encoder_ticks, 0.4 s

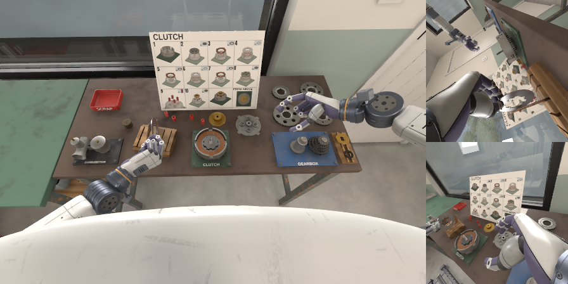R joints 20 75 -44 108 128 -32 -8, 455 -240 201, -19 74 -64, 97 25 0, 65, tips 15 7 125, 24 87 126, 6 87 126, -10 40 66, -21 39 60. L joints -20 51 -30 115 43 17 -96, 433 190 127, 99 0 -12, -1 100 -6, 0, tips 15 -40 124, 23 -52 124, 6 -53 125, -10 -41 57, -22 -41 51. Torso joints 849. Base. Head -1 62. Camera 115 -1 692, 47 -1 -88, -2 -100 0
2280,2906,1551,3274,3500,1684,1957,65,15,7,125,24,87,126,6,87,126,-10,40,66,-21,39,60,1823,2624,1709,3361,2541,2238,955,0,15,-40,124,23,-52,124,6,-53,125,-10,-41,57,-22,-41,51,849,0,0,2048,2032,2751

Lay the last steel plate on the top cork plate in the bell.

2280,2907,1551,3275,3500,1685,1956,66,15,7,125,24,87,126,6,88,126,-10,40,66,-21,39,60,1843,2553,1658,3364,2585,2329,1004,0,17,-51,119,22,-47,122,6,-48,122,-11,-42,57,-21,-41,51,849,0,0,2048,2032,2751
